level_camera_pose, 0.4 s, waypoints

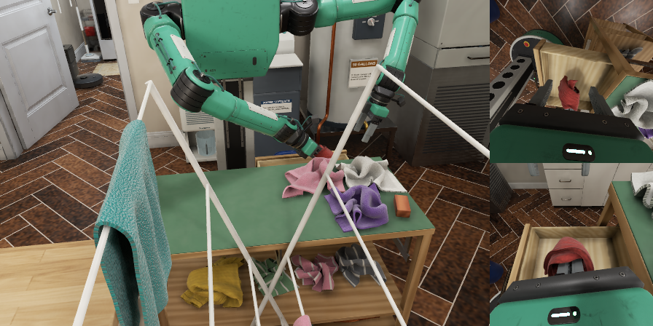R 270 736 1207, 78 63 7, 20 -14 -97, 3. L 389 655 1237, -35 94 -3, 9 0 -100, 74. Base. Camera 1531, -2 53 85, 100 4 0
R568684552578563507520486403003 L597664559465594497509500400074 B500500500

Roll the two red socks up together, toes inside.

R568684552578563507520486403000
